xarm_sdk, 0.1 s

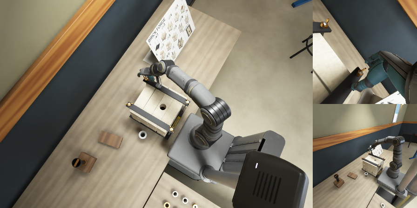R 484 -108 240, -1 -1 -100, 98 18 -1, 48, tips 13 -2 104, 13 81 105, 6 37 62. Base. Camera 219 234 1243, 14 -23 -96, -86 -51 0
arm.set_servo_cartesian([483.9, -107.5, 240.2, -179.6, 0.3, 100.5])
arm.set_gripper_position(509)
arm.move_thumb(12.8, -2.0, 104.2)
arm.move_index(12.8, 80.9, 105.1)
arm.move_middle(5.6, 36.8, 62.1)
base.move(0.0, 0.0, 0.0)

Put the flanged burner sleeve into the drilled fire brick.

arm.set_servo_cartesian([485.0, -109.7, 253.1, -179.7, 0.3, 111.0])
arm.set_gripper_position(505)
arm.move_thumb(12.9, -2.3, 104.0)
arm.move_index(12.2, 81.5, 105.0)
arm.move_middle(5.6, 36.9, 62.3)
base.move(0.1, 0.0, 0.0)
